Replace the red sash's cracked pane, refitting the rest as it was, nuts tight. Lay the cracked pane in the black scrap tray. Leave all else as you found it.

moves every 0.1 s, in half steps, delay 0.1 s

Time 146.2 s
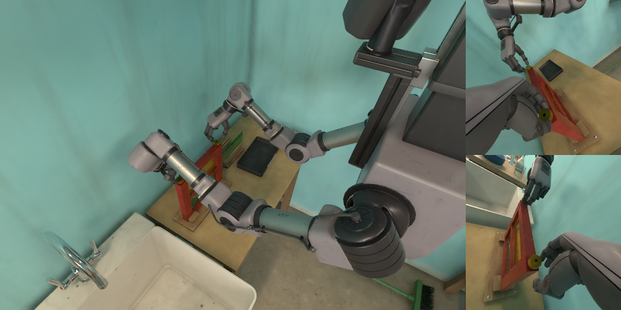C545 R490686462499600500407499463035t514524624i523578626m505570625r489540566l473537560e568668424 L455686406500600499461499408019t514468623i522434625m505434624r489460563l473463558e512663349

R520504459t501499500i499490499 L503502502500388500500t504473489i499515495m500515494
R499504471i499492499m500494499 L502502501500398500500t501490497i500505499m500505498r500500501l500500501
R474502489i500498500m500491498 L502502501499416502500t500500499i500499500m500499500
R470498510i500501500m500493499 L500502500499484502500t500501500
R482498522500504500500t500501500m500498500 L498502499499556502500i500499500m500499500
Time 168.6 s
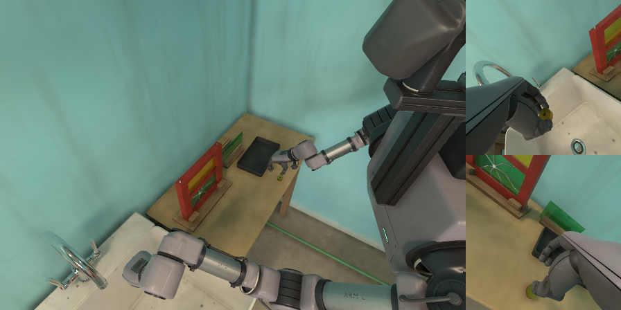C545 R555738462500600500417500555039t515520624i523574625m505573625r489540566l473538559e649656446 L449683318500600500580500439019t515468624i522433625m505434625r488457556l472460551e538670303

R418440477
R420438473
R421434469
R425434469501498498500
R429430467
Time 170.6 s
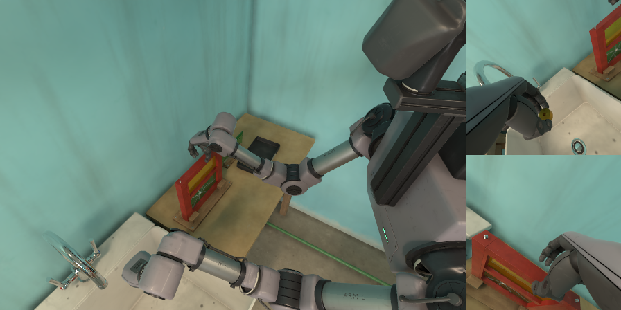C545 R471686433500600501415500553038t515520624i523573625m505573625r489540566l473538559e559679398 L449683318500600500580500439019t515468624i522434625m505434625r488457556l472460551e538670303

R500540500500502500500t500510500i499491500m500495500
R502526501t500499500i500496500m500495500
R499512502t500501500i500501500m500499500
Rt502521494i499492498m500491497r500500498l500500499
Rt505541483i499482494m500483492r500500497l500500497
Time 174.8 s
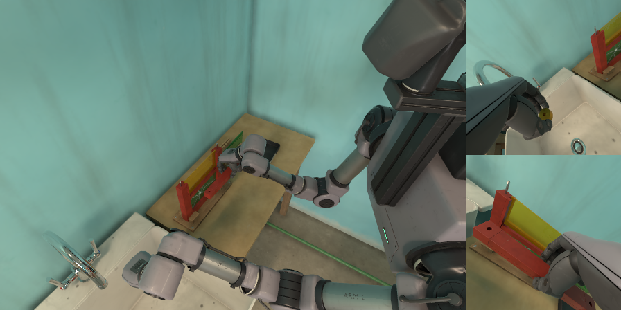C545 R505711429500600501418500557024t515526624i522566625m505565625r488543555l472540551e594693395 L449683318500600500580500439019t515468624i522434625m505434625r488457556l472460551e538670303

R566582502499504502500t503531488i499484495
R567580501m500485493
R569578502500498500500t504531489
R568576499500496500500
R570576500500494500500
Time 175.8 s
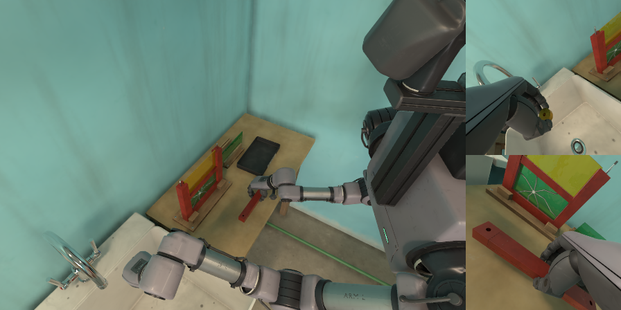C545 R534750429499600500416499554024t515526624i522565625m505565625r488543555l472540551e632690395 L449683318500600500580500439019t515468624i522434625m505434625r488457556l472460551e538670303

R500532500
R500520500t503522493i499489497m500489496
R500510500t501508498i500496499m500496499
Rt500499500i500501500m500501500
hold
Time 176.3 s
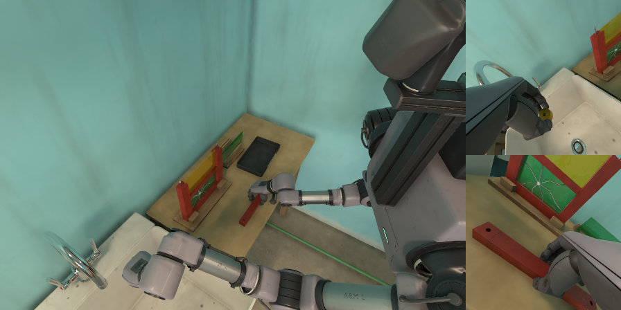C545 R534755429499600500415499553028t515524624i522567625m505567625r488543555l472540551e632691395 L449683318500600500580500439019t515468624i522434625m505434625r488457556l472460551e538670303

R500502500i500501500m500501500
Rt500500499i500501500m500501500
Rt500498500i500503500m500503500
Rt500494500i501507500m500507500r500499503l500499502
Rt500495500i501506500m500506500r500499505l500498505
Rt500497500i500503500m500503500r500499505l501498506
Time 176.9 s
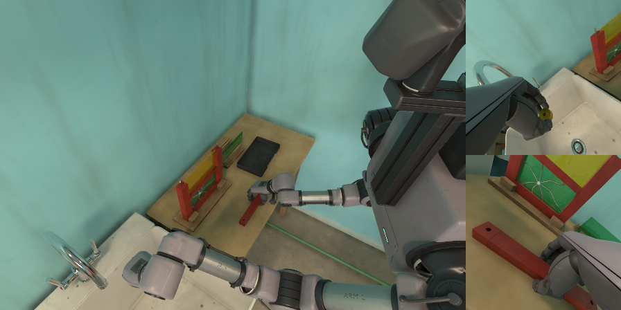C545 R534756429499600500415499553036t515521624i523572625m505572625r488542557l472539552e631691395 L449683318500600500580500439019t515468624i522434625m505434625r488457556l472460551e538670303

Rr500499506l500499505
Rt500501500r500499505l500500504
Rr500499505l500500502
Rt500501500
hold
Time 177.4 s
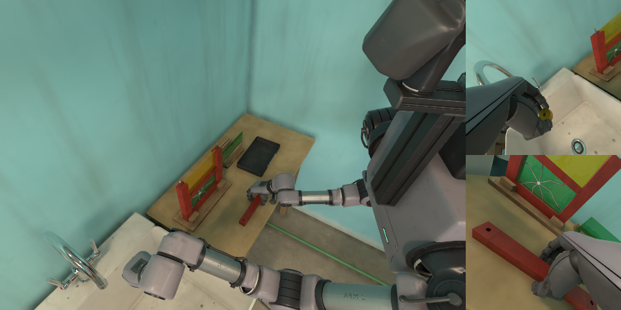C545 R534756429499600500415499553039t515520624i523573625m505573625r489540565l473538559e631691395 L449683318500600500580500439019t515468624i522434625m505434625r488457556l472460551e538670303

R500498500
R500486500
R498472499t500501500i500499500m500498500
R493450500t500504500i500495500m500495500
R485430502m500495500
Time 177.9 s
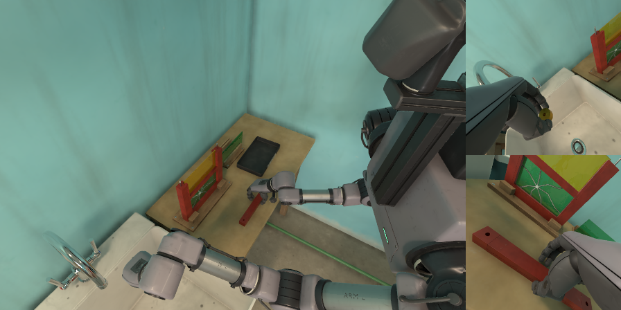C545 R533747429499600500416499553033t515522624i523571625m505570625r489540566l473538559e632690395 L449683318500600500580500439019t515468624i522434625m505434625r488457556l472460551e538670303

R465420504502500501500t500504500i500495500m500495500
R443418505502498504500t500504500i500495500m500495500 Lt502478492
R432418504502498504500
R432418504502500504500t500504500
R434420500503500502500t500502500m500498500
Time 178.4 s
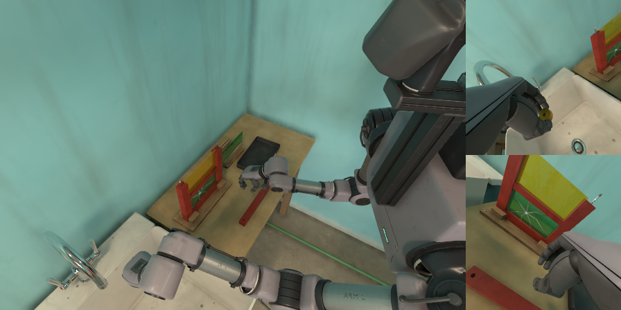C545 R519727431496600502415496553023t515527624i522565625m505564625r489540566l473538559e619693397 L449683318500600500580500439019t514468624i522434625m505434625r488457556l472460551e538670303

R432420496503500502500t501512497i500494498m500494498r500500498l500500499
R431418494502500504500t500501500i500499500m500501500r500499500l500500501
R432418492504500505500i500501500m500502500r500500501l500500501
R432418492504502505500i500503501r500500501
R432422492502502504500t500498501
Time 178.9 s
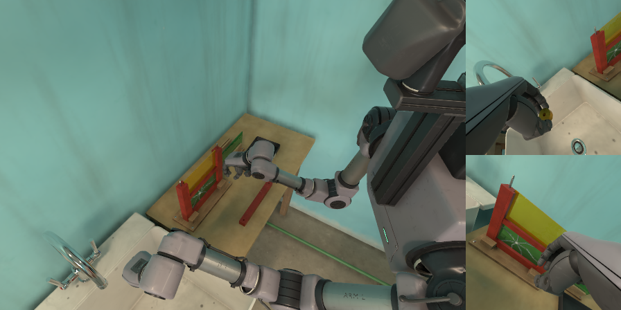C545 R500705429493600505416491553020t515530624i522564625m505564625r489540566l473538560e594693393 L449683318500600500580500439019t514468624i522434625m505434625r488457556l472460551e538670303

R427430498503500502500
R418440504505498503500
R412456510
R415472517502498504500
R434490516
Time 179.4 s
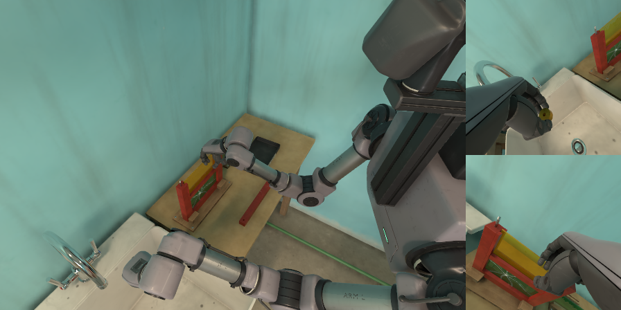C545 R478690431490599508416488552021t515529625i522564625m505564625r489540566l473538560e570686394 L449683318500600500580500439019t514468624i522434625m505434625r488457556l472460551e538670303

R456508511502500504500t500503500i500499500m500499500
R478530505t500506500i500495500m500496500
R493542500t500506500
R500538500t500506500i500495500m500495500
R500526500t500505500i500495500m500495500
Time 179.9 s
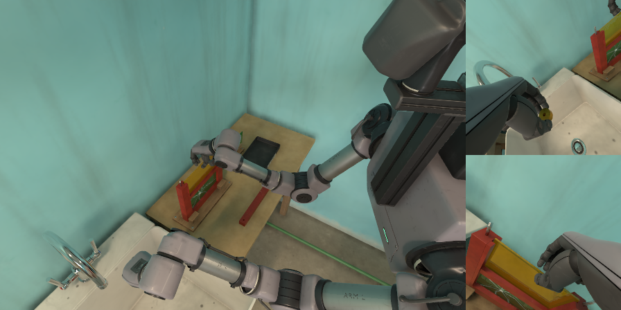C545 R471697433489599509416486552010t515535625i522560625m505560625r489540566l473538560e568685394 L449683318500600500580500439019t514468624i522434625m505434625r488457556l472460551e538670303

R500514500t500505500i500495500m500495500
Rt500502500i500495500m500495500
Rt500500499i499495500m500495500
Ri500495500m500495500
R500498500t501512496i500495498m500497498l500500499
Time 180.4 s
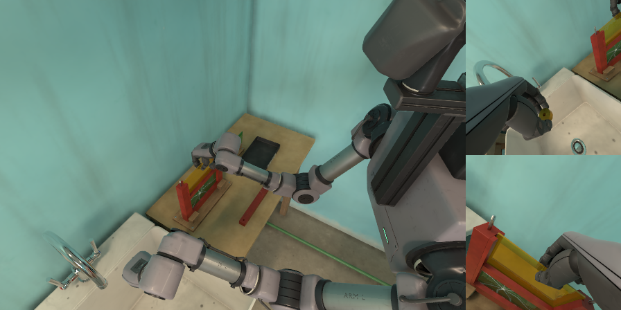C545 R471699433489599509416486552002t515536625i521553626m505553626r489540566l473538560e569685394 L449683318500600500580500439019t514468624i522434625m505434625r488457556l472460551e538670303

R502486501t503529489i499490495m500492495r500500497l500500497
R500470500t506541479i499483491m500486490
R497442501t506540477i498480489m500482489r500500497
R497420501i498478489m500481488r500500497l500500498
R497408501t507538478r500500497l500500498
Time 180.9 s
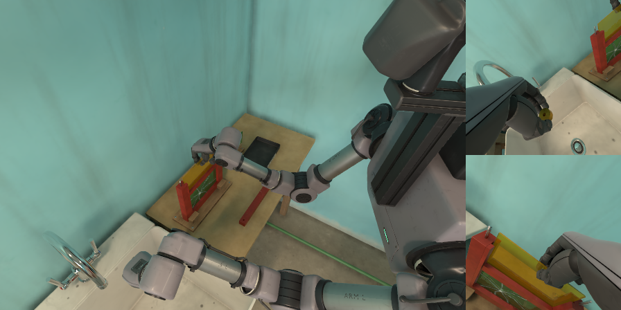C545 R472688433489599509416486552000t514542624i521554625m505554625r489540562l473538557e565683395 L449683318500600500580500439019t514468624i522434625m505434625r488457556l472460551e538670303

R499406502500498500500r500500497l500500498
R500410500r500500497l500500498
R505416496 Lt504478492i499512496
R518444485r500501497l500501498
R533476476
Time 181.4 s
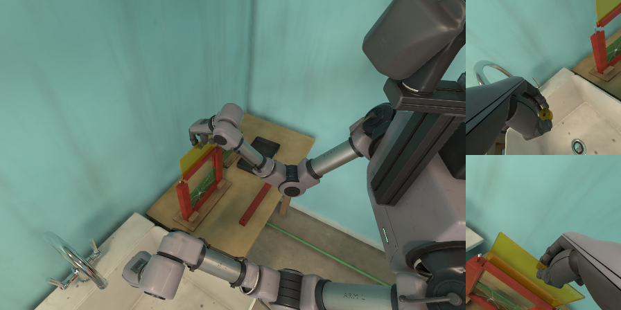C545 R473666432488599509415485551000t514542624i521554626m505554625r489540558l473538554e555677395 L448683318500600500580500439019t515468624i522434625m505434625r488457556l472460551e538670303

R551516470498502499500
R560546471r500501499l500501498 Lt503476491i499513496m500512495
R560574489
R552588510
R547592523
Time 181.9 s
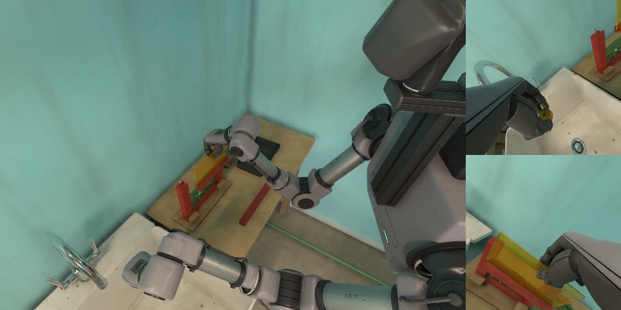C545 R488681427489599508416486552000t514542624i521554626m505554625r488542556l472540551e573687390 L449683318500600500580500439019t515468624i522433625m505434625r488457556l472460551e538670303

R543592526500502500500
R540594522
R540600519
R537598515
R535600512
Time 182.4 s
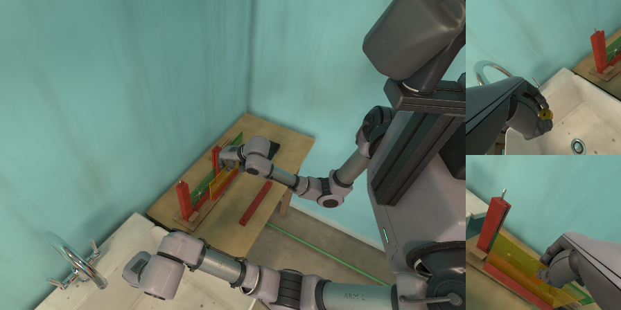C545 R499708433489599509416486553000t514542624i521554626m505554625r488542556l472540551e598694396 L449683318500600500580500439019t515468624i522433625m505434625r488457556l472460551e538670303

R528596508
R523586504499500502500
R517560503
R511538502
R504516500500498500500t508537479i498477488r500501500l500501500
